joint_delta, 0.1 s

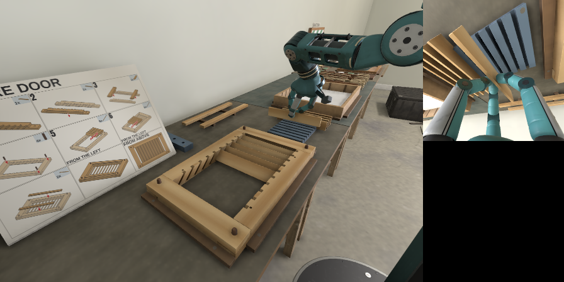R joints 50 15 76 -35 -100 -48, 292 -367 75, 14 -30 -95, 99 3 14, 2, tips 0 -7 151, 12 7 151, -6 3 152. Torso joints 835. Base. Camera 475 393 357, 15 -86 -48, -99 -16 -2

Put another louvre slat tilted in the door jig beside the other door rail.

R460488553573437509501t500513492i482490489m519489486 B500500500
